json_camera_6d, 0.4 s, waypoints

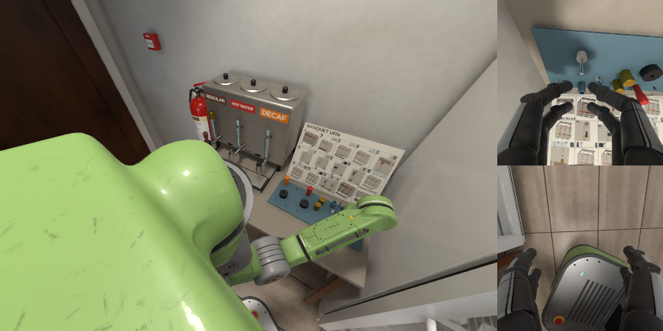R 288 872 637, 5 79 61, -52 54 -66, 126, tips 18 -74 147, 18 74 147, -18 74 147, -18 -74 147. L 396 199 690, 27 30 92, -86 -37 37, 22, tips 18 19 146, 18 -19 147, -18 -19 146, -18 19 146. Base. Head 58 46. Camera 1501, 0 -70 -72
{"right": {"position": [0.288, 0.872, 0.637], "rotation": [0.853, 0.281, -0.441, -0.520, 0.543, -0.659], "gripper": 0.126, "thumb": [0.018, -0.074, 0.147], "index": [0.018, 0.074, 0.147], "middle": [-0.018, 0.074, 0.147], "ring": [-0.018, -0.074, 0.147]}, "left": {"position": [0.396, 0.199, 0.690], "rotation": [-0.445, 0.882, -0.158, -0.855, -0.366, 0.366], "gripper": 0.022, "thumb": [0.018, 0.019, 0.146], "index": [0.018, -0.019, 0.147], "middle": [-0.018, -0.019, 0.146], "ring": [-0.018, 0.019, 0.146]}, "base": [0.000, 0.000, 0.000], "head": [1.017, 0.797]}

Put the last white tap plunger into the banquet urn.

{"right": {"position": [0.288, 0.872, 0.637], "rotation": [0.852, 0.280, -0.441, -0.520, 0.544, -0.659], "gripper": 0.126, "thumb": [0.018, -0.074, 0.147], "index": [0.018, 0.074, 0.147], "middle": [-0.018, 0.074, 0.147], "ring": [-0.018, -0.074, 0.147]}, "left": {"position": [0.395, 0.198, 0.691], "rotation": [-0.445, 0.882, -0.158, -0.855, -0.366, 0.366], "gripper": 0.022, "thumb": [0.018, 0.019, 0.146], "index": [0.018, -0.019, 0.147], "middle": [-0.018, -0.019, 0.146], "ring": [-0.018, 0.020, 0.146]}, "base": [0.000, 0.000, 0.000], "head": [1.017, 0.797]}
